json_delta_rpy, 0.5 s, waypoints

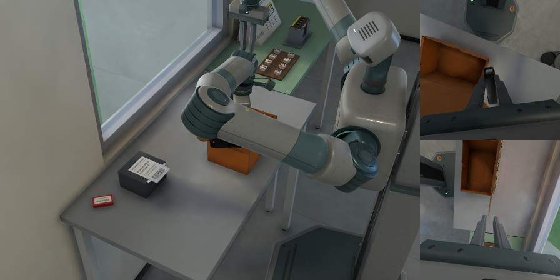R 482 -269 299, 0 0 -100, 98 -19 0, 19. L 423 56 189, 1 1 -100, -31 95 1, 26. Base. Camera 146 1255 1236, 22 -72 -66, -95 -30 0

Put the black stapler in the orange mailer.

{"right": {"position": {"x": 0.0, "y": -0.5, "z": -0.2}, "rotation": {"roll": 0.0, "pitch": 0.1, "yaw": 0.0}}, "left": {"position": {"x": -5.4, "y": -83.9, "z": -26.9}, "rotation": {"roll": -0.7, "pitch": 0.8, "yaw": -28.3}, "grip": 0.12}}
